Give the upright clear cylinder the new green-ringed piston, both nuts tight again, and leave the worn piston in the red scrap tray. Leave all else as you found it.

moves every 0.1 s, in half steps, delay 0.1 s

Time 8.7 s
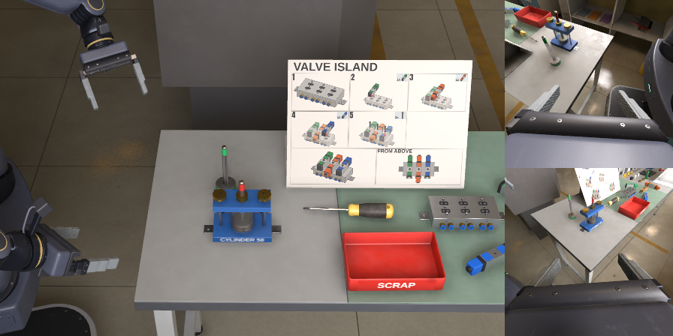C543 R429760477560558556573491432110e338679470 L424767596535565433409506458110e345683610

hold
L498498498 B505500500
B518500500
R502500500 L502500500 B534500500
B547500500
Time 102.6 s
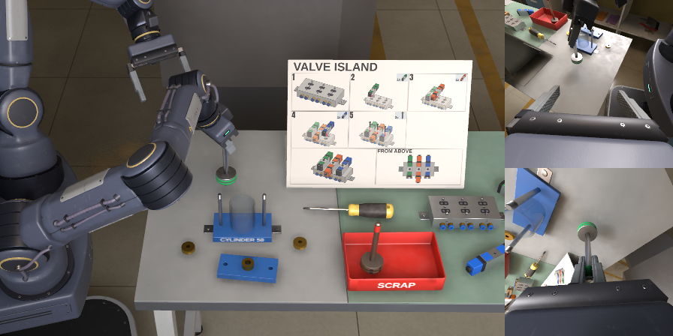C543 R488776566532591526436500577011e462712474 L451767603535565433409506459110e371683617

R528424416500518500500e462468436
R530444402500518500500e456472430
R532468398500516500500e456480428
R530488402500514500500e460488434
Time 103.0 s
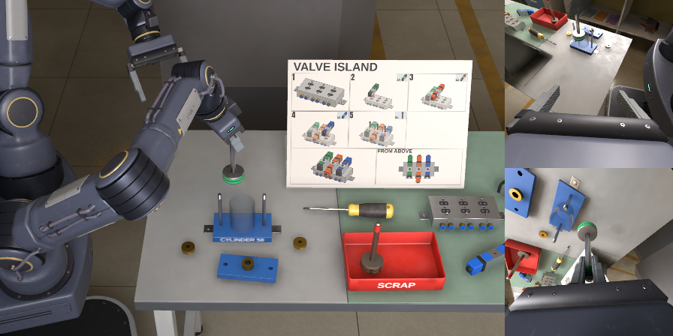C543 R494762548534591523446500584011e454705461 L451767603535565433409506458110e372683617

R522504424500510500500e472496452
R512514454e486500472
R504512480e496502488
hold
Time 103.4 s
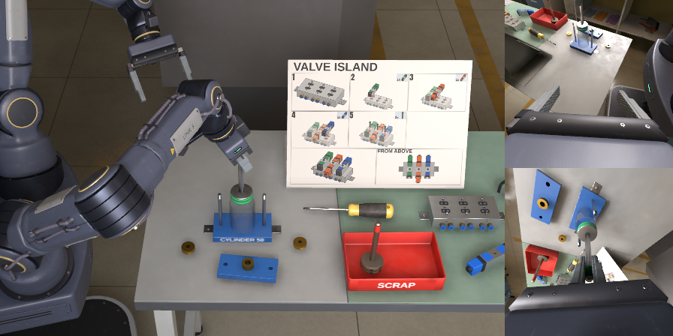C543 R498764535536591521450500587011e448704450 L451767603535565433409506458110e372683617

hold
hold
R498502500
R498506498
R498512498
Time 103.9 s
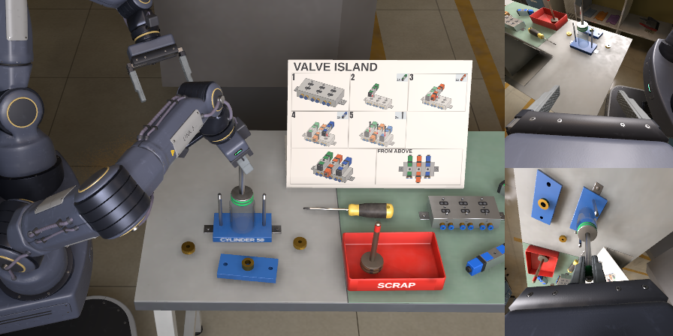C543 R498764535536591521450500587011e448704450 L451767603535565433409506458110e372683617

R498516498
R498524500
R498530500
R498540498
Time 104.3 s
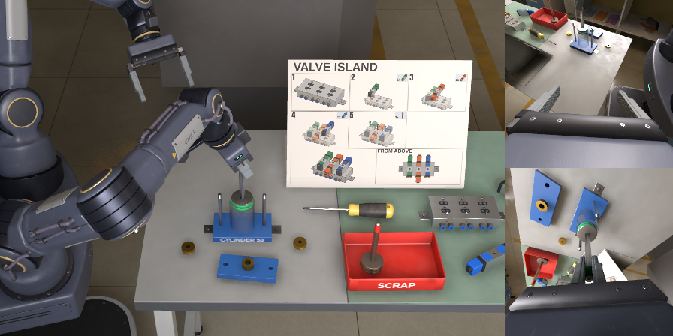C543 R498769535536591520450500587011e449705450 L451767603535565433409506458110e372683617

R498550498e518518500
R498552500500502498500e520522502
R498550500
R498536500
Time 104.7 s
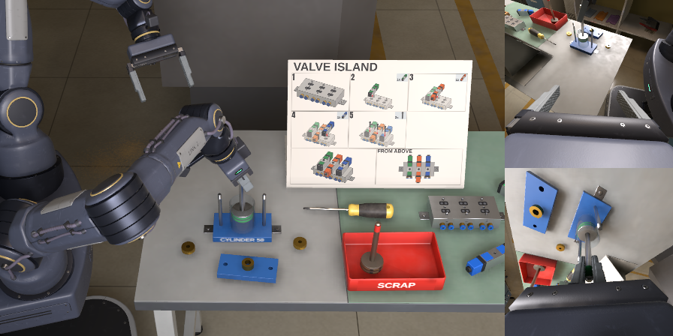C543 R498778535536591520451500587011e452708451 L451767603535565433409506458110e372683617

R498524498500500500529
hold
hold
R498500500
